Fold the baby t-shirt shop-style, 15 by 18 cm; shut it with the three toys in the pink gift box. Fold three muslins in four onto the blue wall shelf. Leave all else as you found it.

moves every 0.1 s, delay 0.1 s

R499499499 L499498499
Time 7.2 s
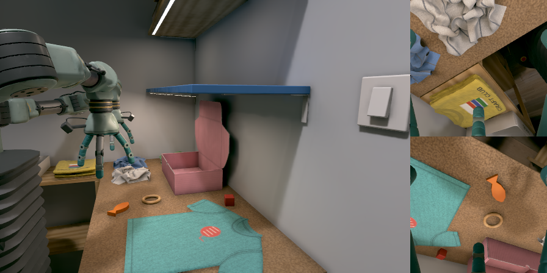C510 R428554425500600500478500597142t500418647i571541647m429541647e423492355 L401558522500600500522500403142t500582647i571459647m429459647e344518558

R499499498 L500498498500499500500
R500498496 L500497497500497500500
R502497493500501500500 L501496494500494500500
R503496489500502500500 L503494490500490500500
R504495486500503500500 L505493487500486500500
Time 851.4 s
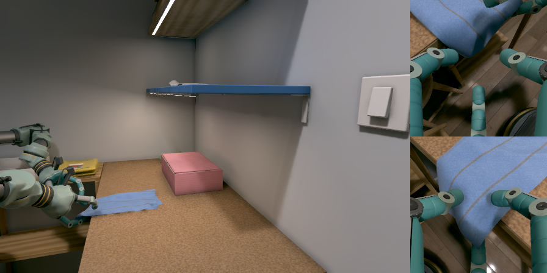C510 R406595440537557573564541435037t500472645i522513645m478513645e381539330 L382597460572558462486459410055t500536647i531482647m469482647e304553542

R497497497t500502501i499500502m500500502
R497497497t500501501i501500502m500500502
R497497497t500503501i498498501m503499501
R497497498t500504500m503498500
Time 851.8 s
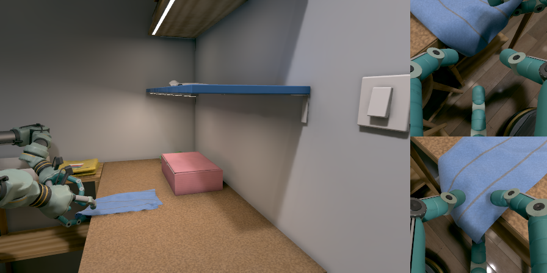C510 R405594439537557573564541435033t500474646i521512646m479512646e381539329 L382597460572558462486459410055t500536647i531482647m469482647e304553542

Rt500502500i497498499m503498499
Rt500507498i490495496m509494496
Rt500501500i499500500m500500501
Rt500502499i497499499m502499499
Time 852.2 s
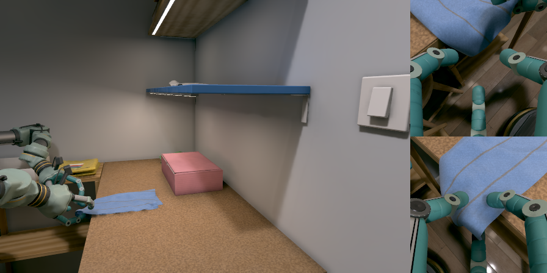C510 R405594438538557573564541435021t500480646i515509645m485509645e381539328 L382597460572558462486459410055t500536647i531482647m469482647e304553542

R498498499t500499501i504502502m497502502
hold
hold
hold
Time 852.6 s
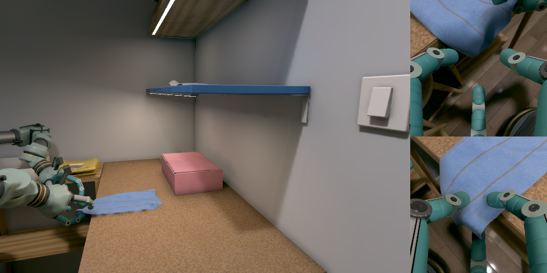C510 R405593438538557573564541435025t500479646i517510646m483510646e381539328 L382597460572558462486459410055t500536647i531482647m469482647e304553542

hold
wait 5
R499499499t500502500i498499500m502499500
R499500499t500503499i496498498m504498498
R498500498t500501500i499499500m501499500
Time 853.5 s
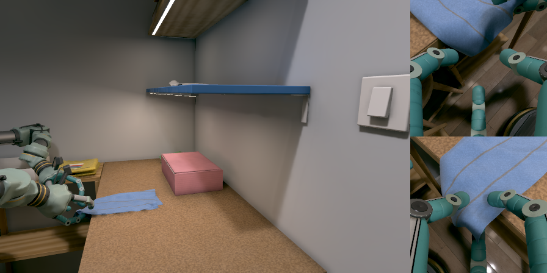C510 R405594438538557573564541435024t500480646i517510647m483510647e381539328 L382597460572558462486459410055t500536647i531482647m469482647e304553542

R498500498t500502499i497498499m503498499
R498500497t500508497i490494495m510494495
R498500498t500504501i497498501m503498501
R497500498i499500502m501499502
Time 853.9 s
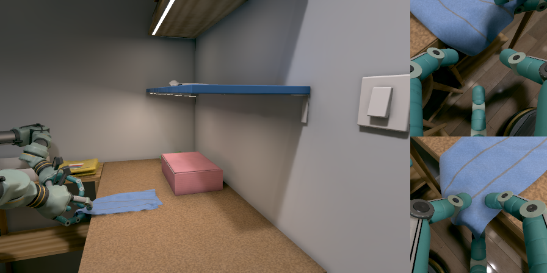C510 R404594438538557573564541435015t500483645i513507645m487507645e381539327 L382597460572558462486459410055t500536647i531482647m469482647e304553542

R497500498t500501502i501501503m499501503
R497500497t500504498i495498498m505498498
R498500497t500514493i483490490m517491490
R498500498t500520488i475485481m525485481
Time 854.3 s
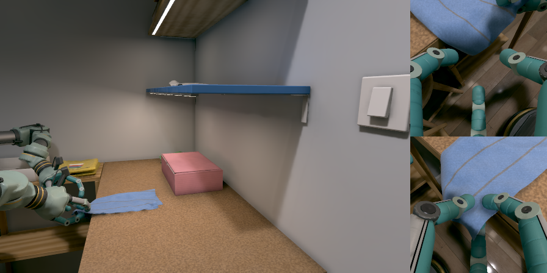C510 R404594437537557573564541435009t500487646i511506646m489506646e380540326 L382597460572558462486459410055t500536647i531482647m469482647e304553542

R498500498t500519489i476487481m525485480
hold
Ri477490483
hold
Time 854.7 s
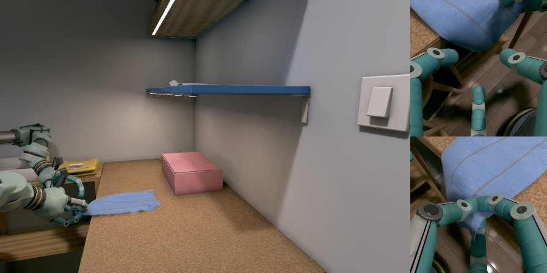C510 R403595436537557573564541435000t500493644i507501643m492505645e380540326 L382597460572558462486459410055t500536647i531482647m469482647e304553542

hold
hold
hold
hold
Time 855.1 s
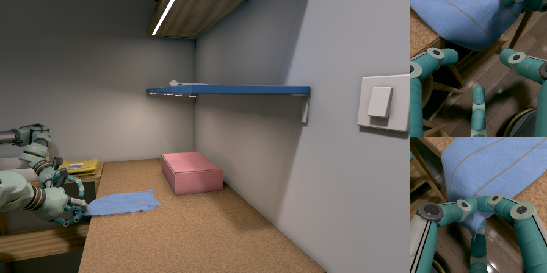C510 R403595436537557573564541435000t500493644i507501643m492505645e380540326 L382597460572558462486459410055t500536647i531482647m469482647e304553542

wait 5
L500499500
L502499501
L504499502
L505499503i501499500
L507499504
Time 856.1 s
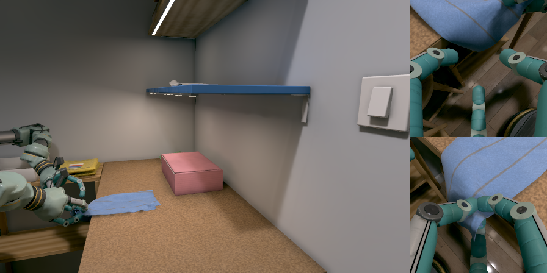C510 R403595436537557573564541435000t500493644i507501643m492505645e380540326 L383597460572558462486459410055t500536647i531482647m469482647e304553542

L509499504
L509499504
L510499504500499499500
L510499504
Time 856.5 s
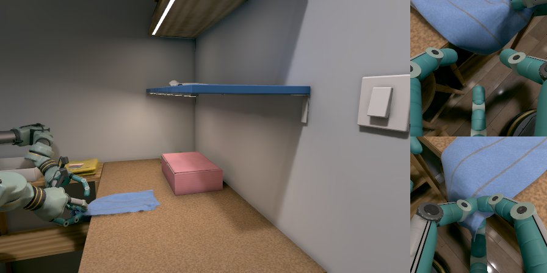C510 R403595436537557573564541435000t500493644i507501643m492505645e380540326 L387597462572558462486459410056t500536647i531482647m469482647e305552542

L510500503t500501500i501500500m499499500
L509499503
L509499502
L510498502
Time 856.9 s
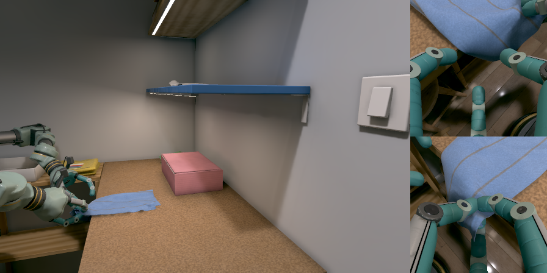C510 R403595436537557573564541435000t500493644i507501643m492505645e380540326 L391597463573557463486459410057t500537647i532482647m468482647e306553541

L510499502
L511499502
L511499501
L512498500
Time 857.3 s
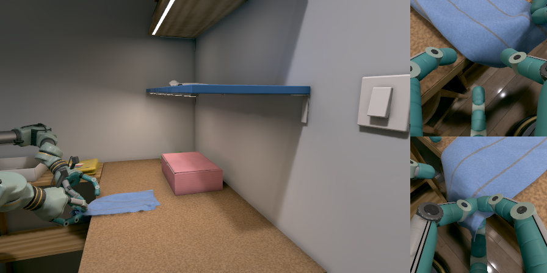C510 R403595436537557573564541435000t500493644i507501643m492505645e380540326 L395597464573557463486459410058t500537647i532482647m468481647e308552540

L512498499
L510499498
L508499497
Re500500501 L505499495e509497494
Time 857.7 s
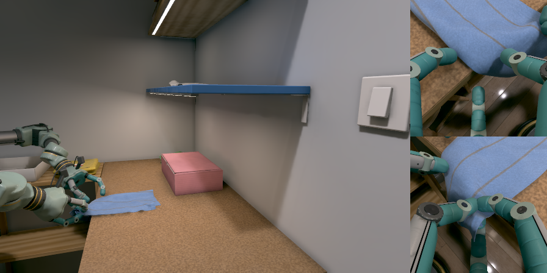C510 R403595436537557573564541435000t500493644i507501643m492505645e380540326 L400597464573557463486459410058t500537647i532482647m468481647e311552538

L505499492
L504499489
L505497487
L504498487
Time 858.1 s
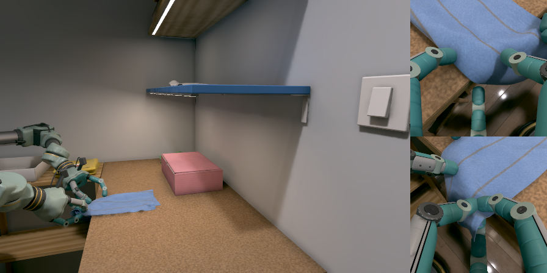C510 R403595436538557573564541435000t500493644i507501643m492505645e380540326 L402597462573557463486459410058t500537647i532482647m468481647e314551536

L503498487t500499500i498501500m502501500
L502498490i499500500m500501500
L500498493t500497500i497501500m503502500
L497497497t500493498i491505497m509505497
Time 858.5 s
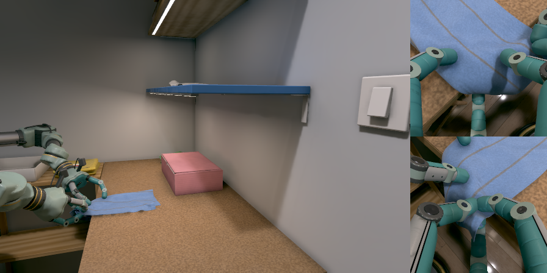C510 R403595436537557573564541435000t500493644i507501643m492505645e380540326 L404597457573557463486459410056t500536647i531482647m469482647e317552533

L495496498t500486496i482510494m518510494
L493495498t500478492i474515487m526515487
L492495498t500480493i476514488m524514488
L492495499t500486495i485509493m515509493
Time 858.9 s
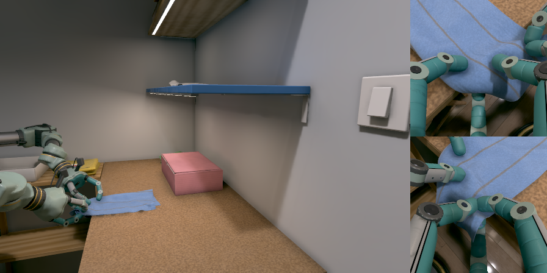C510 R403595436537557573564541435000t500493644i507501643m492505645e380540326 L403596456573557463486459410022t500522643i515491641m485491641e318552533

L492495500t500496500i496502501m504502501
L491495501t500500502i499499503m502500502
L491496501t500501502i500498503m501499502
L491496501t500499503i500498503m501500502
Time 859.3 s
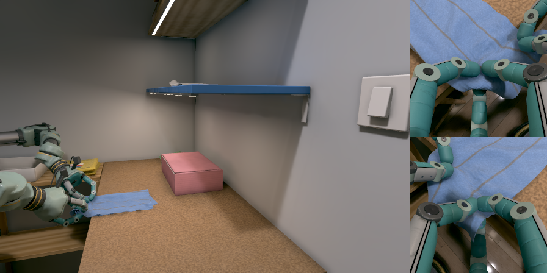C510 R403595436537557573564541435000t500493644i507501643m492505645e380540326 L400595456573557463486459410005t500513641i508497640m491496640e316551534

L492496501m501500502
L493496501t500500501i502498502m499499502
L493497500t500504501i506496503m495496503
L495497500t500508502i508495503m492495503
